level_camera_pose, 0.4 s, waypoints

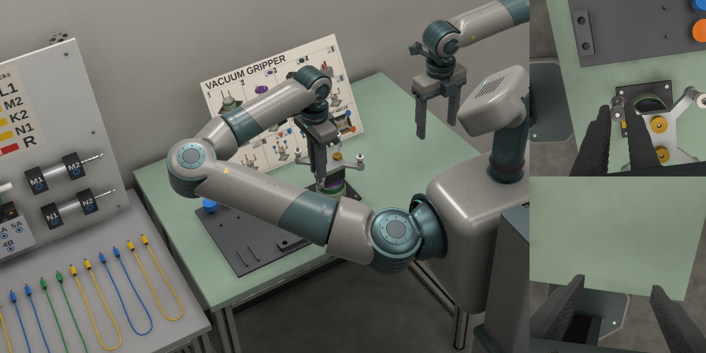R 312 1177 1439, 0 100 0, 89 0 45, 84. L 4 1191 1326, 0 100 0, -47 0 88, 18. Base. Camera 1355, -7 67 74, 99 11 0
R578794610500600500589500545084 L501798582500600500453500588018 B500500500

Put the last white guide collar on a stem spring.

R578794610499600500589501545084 L501800582500600500453500588000 B500500501
